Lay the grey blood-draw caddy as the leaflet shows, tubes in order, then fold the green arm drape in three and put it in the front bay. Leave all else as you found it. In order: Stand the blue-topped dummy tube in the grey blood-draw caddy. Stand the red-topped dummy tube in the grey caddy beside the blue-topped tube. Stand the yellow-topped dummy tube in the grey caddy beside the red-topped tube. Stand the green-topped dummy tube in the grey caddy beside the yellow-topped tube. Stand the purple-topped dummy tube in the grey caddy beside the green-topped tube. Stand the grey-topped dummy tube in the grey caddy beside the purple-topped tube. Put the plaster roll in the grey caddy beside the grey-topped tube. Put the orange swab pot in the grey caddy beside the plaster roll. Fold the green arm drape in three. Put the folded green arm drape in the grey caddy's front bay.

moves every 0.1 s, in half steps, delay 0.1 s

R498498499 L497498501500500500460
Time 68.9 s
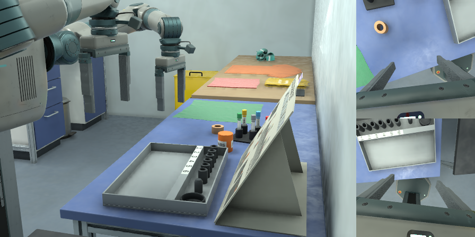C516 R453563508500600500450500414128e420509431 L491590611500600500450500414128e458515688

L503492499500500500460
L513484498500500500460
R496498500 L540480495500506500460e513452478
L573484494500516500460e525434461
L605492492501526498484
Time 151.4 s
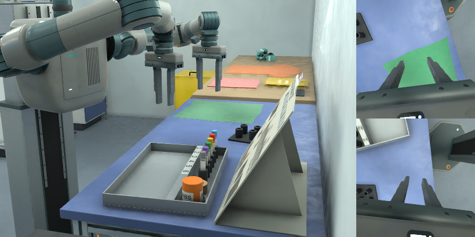C516 R487586610500600500418500557039e471503522 L529587670500600500417500556070e501538743

B487557549
B488554546
B489550542
B490545537
B492538532
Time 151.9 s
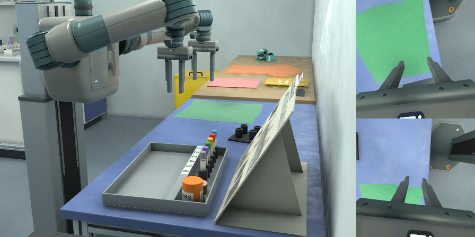C516 R496586656500600500409500541039e496503568 L526587722500600500409501541070e486537790

B494532527
B495525521
B496518515
B498511509
hold
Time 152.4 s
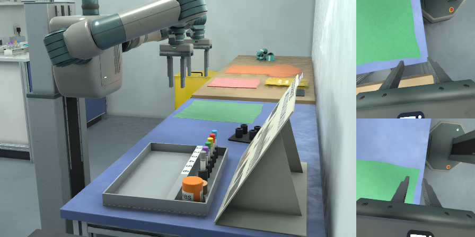C516 R497586678500600500406500534039e505503593 L521587747500600500406501533070e475537814

hold
hold
hold
hold
hold
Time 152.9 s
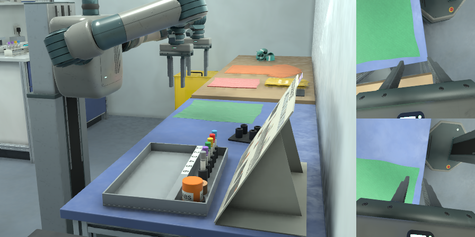C516 R497586678500600500406500533039e506503595 L521587747500600500406500533070e474537815

hold
hold
R497512498 L497510498500500500468
R498530499 L497528498
R498562499 L497558498
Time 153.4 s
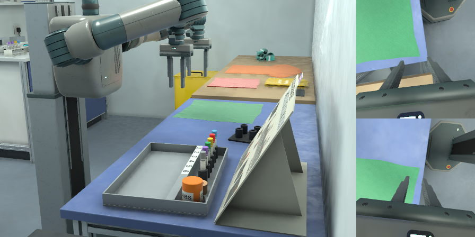C516 R497587678500600500406500533039e506503595 L521588748500600500406500533053e474538815

R498586499 L498580496
R499600497 L496596495
R498598499 L496596495
R497588498 L495586497500502500500
R497574498 L497572498
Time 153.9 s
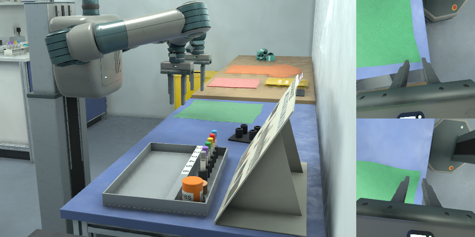C516 R497607679500600500406500533039e509514597 L521607747500600500406500533038e472541816

R498558499 L498556499
R498542499 L498542499
R498524499 L498524499
hold
hold
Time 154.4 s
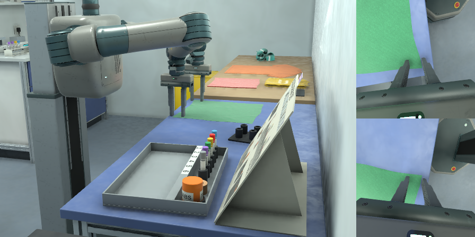C516 R497617679500600500406500533039e511523599 L521617747500600500406500534038e472542816

hold
R499502497500500500461 L498502499500498500462
R501502498 L501502498
R502502497
R502502497 L501502498
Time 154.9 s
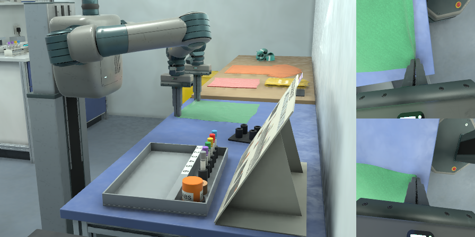C516 R497617679500600500406500533002e511523599 L521617747501600500406501533002e472542816

hold
R504502498 L502502497
R505502496 L502502497
R505500496 L504500498
R503490495 L504490498
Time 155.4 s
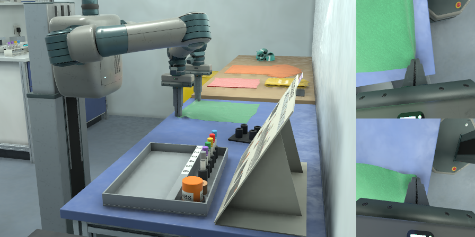C516 R498617678500600500406500533002e511523599 L522617746500600500406500533002e473540815

R503478495 L504478498
R505462496 L505462496
R506454494 L506454494
R505464496 L505462496
hold
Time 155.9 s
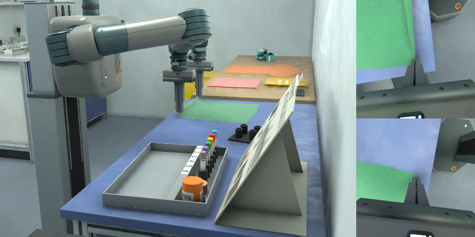C516 R500611677500600500406500533002e510520597 L524611746500600500406500533002e474539815

hold
hold
hold
R504492498502500504500 L504492498502502504500
R513484494504500509500 L513484494504502509500
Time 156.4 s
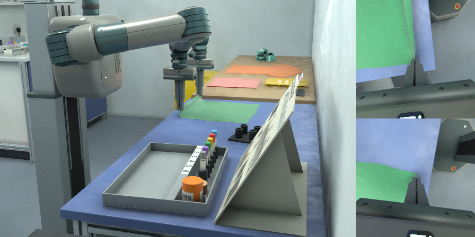C516 R500610677500600500406500533002e510518596 L524610746500600500406500533002e475538815

R526472487506500517500 L526472487506500517500e568416468
R538466483509500524500 L538464483509500524500e590398449
R549468480510500527500 L549466480512500528500
R554474479512500528500 L554474479512500528500
R555490477511500529500 L555488477510500527500
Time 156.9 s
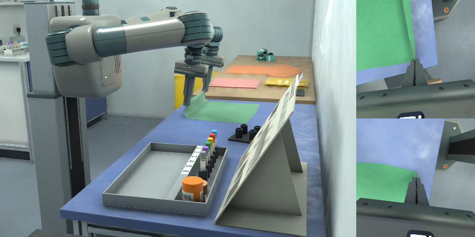C516 R508604675485599505407484533002e510521589 L531604743484599506407483533002e490521807

R554502479512500528500 L554500479510500527500
R549514480510500527500 L552512479510500527500
R546522481509500524500 L549520480509500524500e594464395
R545524482509500524500 L546524481509500524500e590470390
R545524482509500524500 L545524482509500524500e586480386
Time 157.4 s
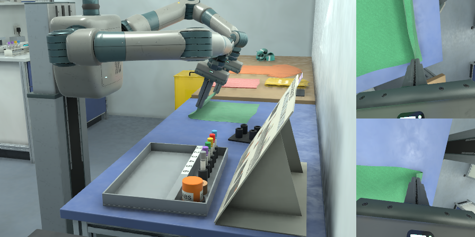C516 R520606670464592513413462531002e510533584 L544606739464592513413461531002e512508787

R545524482509500524500 L545524482509500524500
R545526482509500524500 L545524482510500522500
R537520485507500520500 L537520485508500518500
R525514489505500515500 L526514487505500515500e544526433
R511508493 L512506491
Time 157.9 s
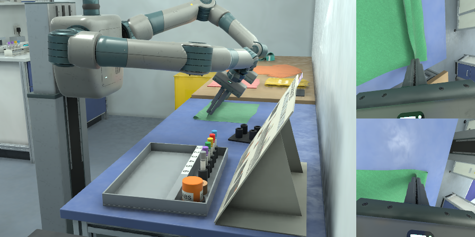C516 R530612667448583519422445528002e511544588 L554612735448583519422444528002e528508765

hold
hold
hold
R498498499
hold
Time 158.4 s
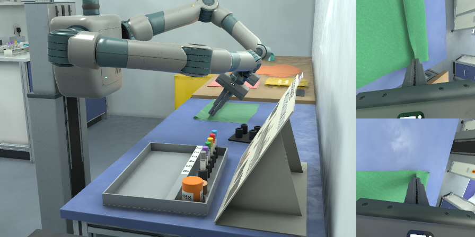C516 R531613666446582519422443527002e511546590 L555613735446582519423443528002e531509760

hold
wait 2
R498496499500500500536 L498494499500500500536
R501494498 L501492498
R501490498 L501490498
R502490497 L504490498
